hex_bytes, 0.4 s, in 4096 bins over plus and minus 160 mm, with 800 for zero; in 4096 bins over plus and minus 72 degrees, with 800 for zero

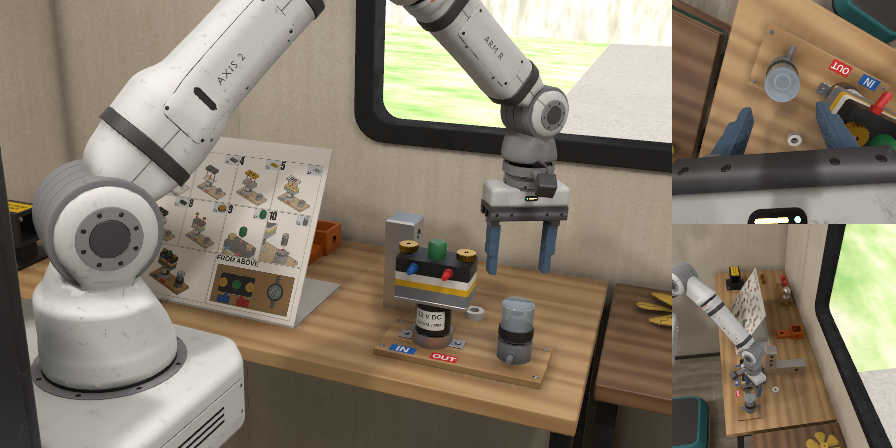R 266 413 1021, -1 100 0, -99 -1 -11, 67. Base. Camera 566, 0 33 94, 100 -1 0

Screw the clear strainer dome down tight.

80C7FE89D8028077F5633800800800
